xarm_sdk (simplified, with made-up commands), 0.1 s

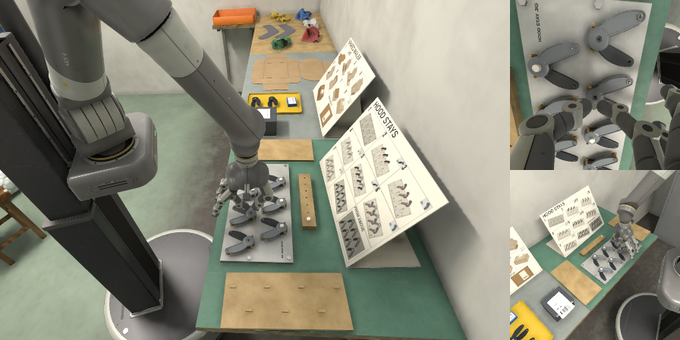R 398 -173 870, -2 0 -100, -95 32 2, 6, tips 0 -17 175, 30 100 173, 0 13 178, -30 100 173. Base. Camera 307 -674 1485, 16 71 -68, 96 -27 -6
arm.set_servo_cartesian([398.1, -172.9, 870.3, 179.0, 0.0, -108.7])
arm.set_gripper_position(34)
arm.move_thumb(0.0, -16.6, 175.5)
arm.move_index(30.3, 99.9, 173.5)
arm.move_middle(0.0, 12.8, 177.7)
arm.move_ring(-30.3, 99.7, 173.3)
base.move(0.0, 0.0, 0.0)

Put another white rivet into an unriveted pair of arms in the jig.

arm.set_servo_cartesian([399.1, -172.7, 869.2, 179.3, -0.4, -108.7])
arm.set_gripper_position(0)
arm.move_thumb(0.0, -11.6, 173.7)
arm.move_index(30.3, 99.9, 173.4)
arm.move_middle(0.0, 6.1, 174.8)
